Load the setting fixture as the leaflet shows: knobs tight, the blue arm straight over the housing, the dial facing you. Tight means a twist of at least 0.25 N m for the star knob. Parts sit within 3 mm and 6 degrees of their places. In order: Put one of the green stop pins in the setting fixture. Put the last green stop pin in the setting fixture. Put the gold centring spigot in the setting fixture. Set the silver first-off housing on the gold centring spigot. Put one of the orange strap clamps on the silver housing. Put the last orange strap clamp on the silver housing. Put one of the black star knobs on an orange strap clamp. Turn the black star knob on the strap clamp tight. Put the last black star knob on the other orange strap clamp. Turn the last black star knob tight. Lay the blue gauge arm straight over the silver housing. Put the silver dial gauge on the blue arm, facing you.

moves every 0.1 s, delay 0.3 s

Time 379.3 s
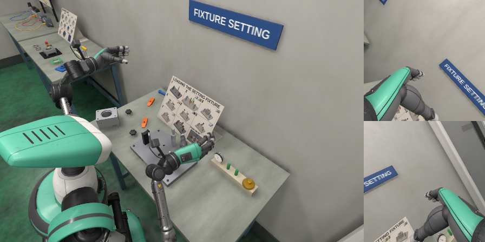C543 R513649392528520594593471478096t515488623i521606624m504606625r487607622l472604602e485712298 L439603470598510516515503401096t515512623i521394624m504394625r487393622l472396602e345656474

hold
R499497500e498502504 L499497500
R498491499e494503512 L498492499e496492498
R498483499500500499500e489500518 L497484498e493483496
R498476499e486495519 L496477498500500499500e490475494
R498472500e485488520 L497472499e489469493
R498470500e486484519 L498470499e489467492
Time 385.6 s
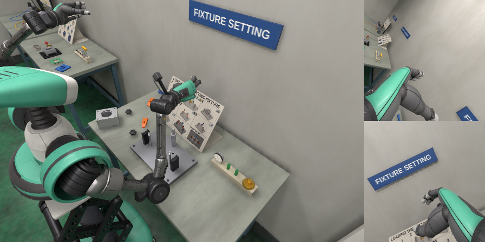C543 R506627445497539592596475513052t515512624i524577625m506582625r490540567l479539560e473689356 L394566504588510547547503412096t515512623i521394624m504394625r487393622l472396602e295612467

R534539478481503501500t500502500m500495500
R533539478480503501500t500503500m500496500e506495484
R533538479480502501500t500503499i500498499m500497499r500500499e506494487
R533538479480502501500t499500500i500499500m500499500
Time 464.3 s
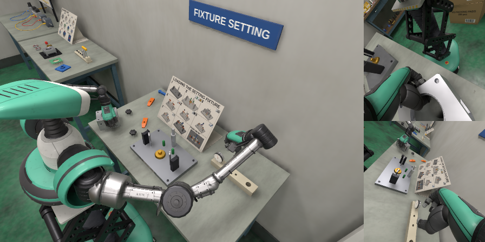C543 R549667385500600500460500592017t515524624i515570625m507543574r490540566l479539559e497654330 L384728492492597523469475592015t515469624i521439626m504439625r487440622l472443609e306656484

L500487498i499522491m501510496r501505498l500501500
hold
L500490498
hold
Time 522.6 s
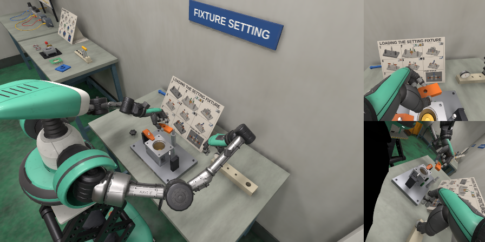C543 R536690400501600500419501559044t515517624i524576625m507577625r490540566l479539559e496669342 L479683434543584468440500420013t516473624i515434625m506455563r490457556l478458551e386684480

L508535473500508499500e500515490
L503537486e493516495
L501531495
L500517500
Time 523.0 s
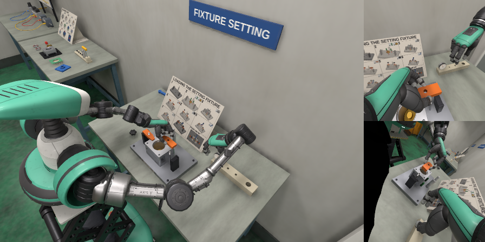C543 R536690400501600500419501559044t515517624i524576625m507577625r490540566l479539559e496668342 L483690419536584461427500432013t516473624i515434625m506455563r490457556l478458551e391685475

L499507500
hold
hold
hold
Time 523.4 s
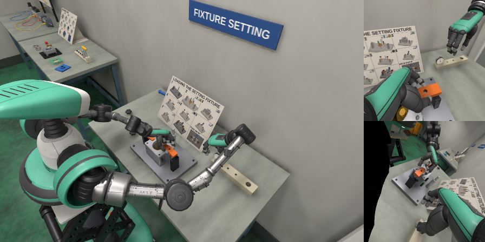C543 R536690400501600500419501559044t515517624i524576625m507577625r490540566l479539559e496669342 L484700416537584460426500433013t516473624i515434625m506455563r490457556l478458551e389690474

L500500501499500499500
L500501502497500496500
L499503502497500495500
L499505501
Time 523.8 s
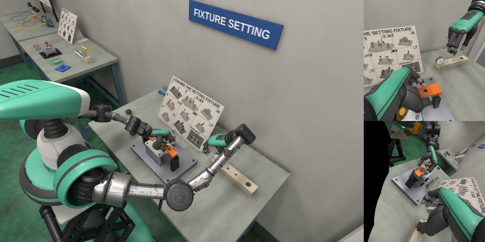C543 R536690400501600500419501559044t515517624i524576625m507577625r490540566l479539559e496669342 L484700416537584460426500433013t516473624i515434625m506455563r490457556l478458551e389691473

L499505500500499498500
L500505499
L499505500
L499506500
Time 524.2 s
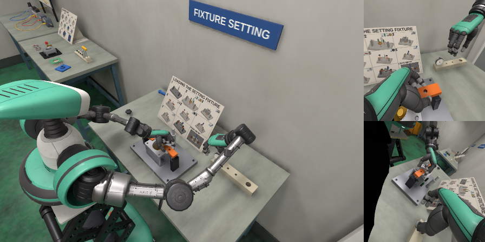C543 R536690400501600500419501559044t515517624i524576625m507577625r490540566l479539559e496669342 L484702416541581457426502432013t516473624i515434625m506455563r490457556l478458551e386693474

L499506500
L500505500
L500505500
L500505500
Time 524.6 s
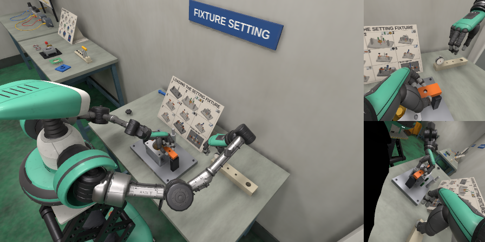C543 R536690400501600500419501559044t515517624i524576625m507577625r490540566l479539559e496669342 L484704416542581458427502432013t516473624i515434625m506455563r490457556l478458551e385694474

L499506500
L499505500
L499505500
L500504500
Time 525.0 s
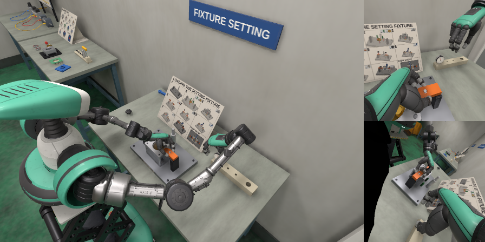C543 R536690400501600500419501559044t515517624i524576625m507577625r490540566l479539559e496669342 L484707416542581458427502432013t516473624i515434625m506455563r490457556l478458551e384695473

hold
L500499500500500500500
hold
hold
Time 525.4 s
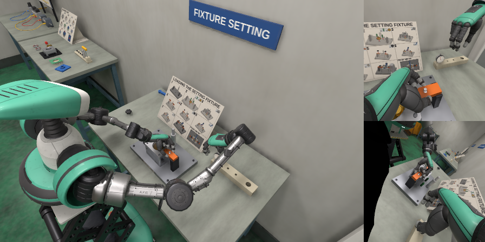C543 R536690400501600500419501559044t515517624i524576625m507577625r490540566l479539559e496669342 L484708416542580458427503432013t516473624i515434625m506455563r490457556l478458551e383696473

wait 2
Lt501482495i504520493
Lt500483495
L500500500500500501500t500492498i501509497
Lt500499500i499500500
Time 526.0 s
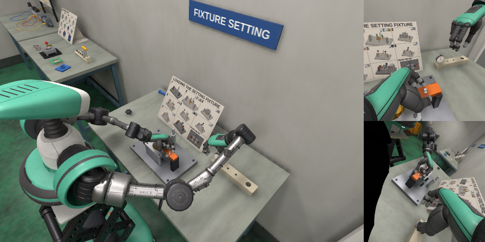C543 R536690400501600500419501559044t515517624i524576625m507577625r490540566l479539559e496669342 L484708416542580458427502432013t516473624i515434625m506455563r490457556l478458551e383696473

Lt500501500i499499500
Lt500501500i499498500
Lt500502500i500498500
Lt500503500i500497500
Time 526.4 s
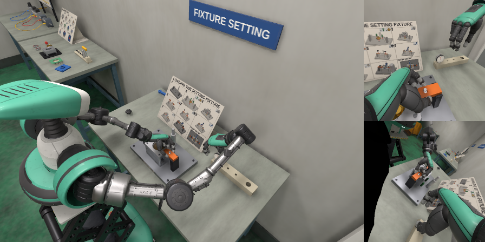C543 R536690400501600500419501559044t515517624i524576625m507577625r490540566l479539559e496669342 L484708416541581458427502432015t516474624i515433625m506455563r490457556l478458551e384696473

Lt499505500i500496500m500501505r500500503l500500502
Lt499503500i500496500m500502507r500502506l501502505
Lt499502500m500502507r500504505l500501503
Lm500500506r500502505l501502505
Lm500499504r500499503
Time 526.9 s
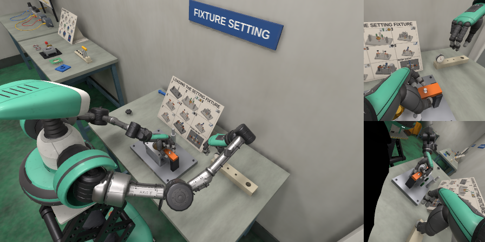C543 R536690400501600500419501559044t515517624i524576625m507577625r490540566l479539559e496669342 L484708416541581458427502432022t516479624i515428625m506456565r490457558l478458552e384696473

Lm500499503r500499503
Lr500500502l500500502
hold
Lr500501501
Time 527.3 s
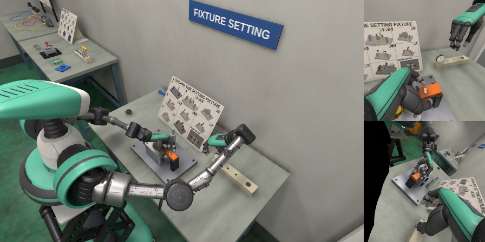C543 R536690400501600500419501559044t515517624i524576625m507577625r490540566l479539559e496669342 L484708416541581458427502432023t515480624i515426625m506457572r490459563l479461557e384696473

R500498499500501500500 L499498501
R501492497499504501500 L495492504
R502486494498508502500 L491483509
R503484492497513503500e502488488 L486474513
R503486490496517503500e503485482 L483469517
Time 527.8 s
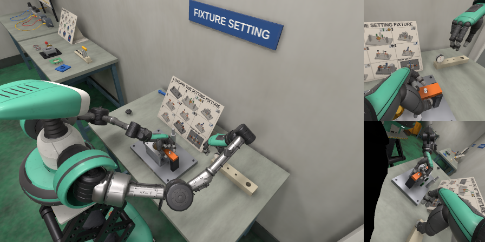C543 R536690400501600500420501560044t515517624i524576625m507577625r490540566l479539559e496669342 L484708417541581458427502432024t515480624i515426625m506456574r490460566l478461559e383696473

R504488489496519504500e501487480 L480472522501500501500
R504490489496519505500e500492484 L480479526502501502500
R504491489496519506500 L482490526502501502500
R505492490497519505500 L486497521501500502500
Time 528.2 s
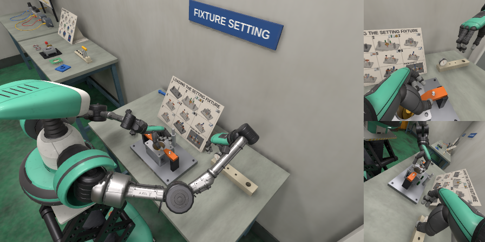C543 R537684396495600495435501576044t515517624i524576625m507577625r490540566l479539559e497664336 L477696424541581458427502432024t515480624i515426625m506456574r490460566l479461559e379692479

R505492490497519505500 L492500512
R505493489498519506500 L497500504501500501500
R504493489498519506500
R504494489498519506500
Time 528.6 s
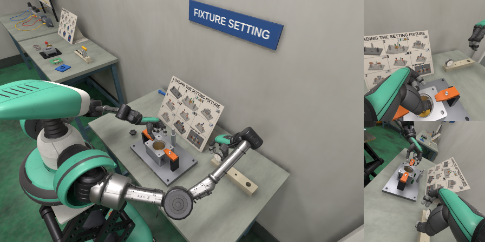C543 R538681392487599493454501589044t515517624i524576625m507577625r490540566l479539559e496662331 L472694432539583459427502432024t515480624i515426625m506456574r490460566l479461559e373690483

R504494490499519506500
R503494490499519506500
R504494490500519506500
R504494489500519507500
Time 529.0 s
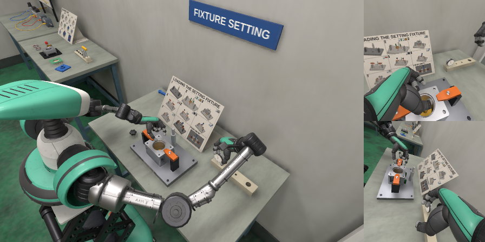C543 R540678387476597495483500599044t515517624i524576625m507577625r490540566l479539559e495662324 L472694432539583460426502432024t515480624i515426625m506456574r490460566l479461559e373689484

R504495489500519507500
R503495489501519506500
R503494489501519506500
R503494489502519506500
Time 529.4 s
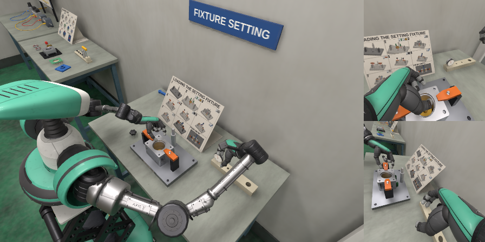C543 R541676384467594503509501600044t515517624i524576625m507577625r490540566l479539559e493662317 L472694432539583460426502432024t515480624i515426625m506456574r490460566l479461559e373689484

R504494489502519506500
R504495489503519506500
R503495489503519506500
R503495489503519505500
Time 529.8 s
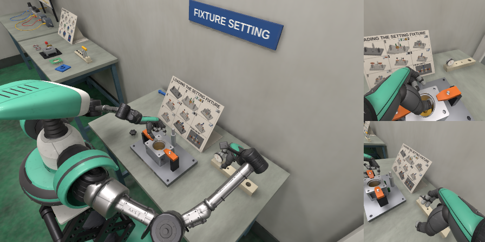C543 R542674380462592513532500595044t515517624i524576625m507577625r490540566l479539559e490661311 L472694432539583460426502432024t515480624i515426625m506456574r490460566l479461559e373689484

R503494489503519505500
R503494489504519505500
R502494488505519505500
R502495488505519504500
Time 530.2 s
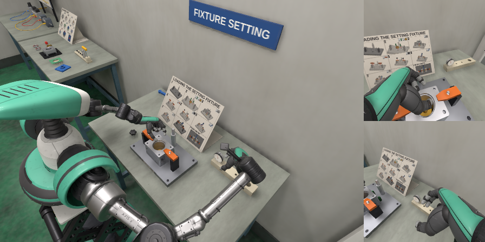C543 R543672377461588526556500583044t515517624i524576625m507577625r490540566l479539559e484657301 L472694432539583460426502432024t515480624i515426625m506456574r490460566l479461559e373689484

R502495487505519504500e477474480
R502494488505519504500
R503493488505519504500
R502495488505519503500
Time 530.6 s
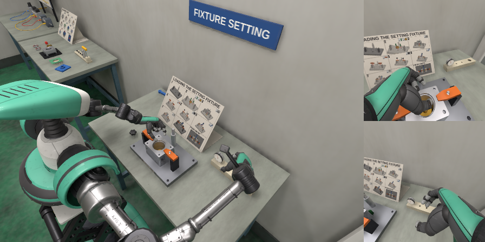C543 R544670373464583542575500566044t515517624i524576625m507577625r490540566l479539559e476647291 L472694432539583460426502432024t515480624i515426625m506456574r490460566l479461559e373689484

R502495487506519503500
R501495487506519502500
R502494487506519502500
R502494486506519501500
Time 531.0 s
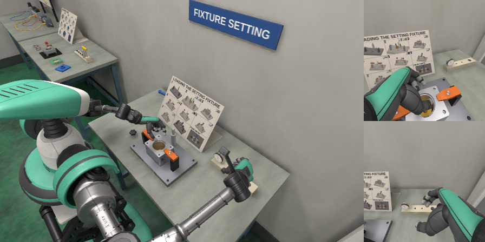C543 R545667369473578556590500544044t515517624i524576625m507577625r490540566l479539559e467638285 L472694432539583460426502432024t515480624i515426625m506456574r490460566l479461559e373689484

R502495485506519501500
R502496485507519501500
R502498484507519501500
R502500484506518500500
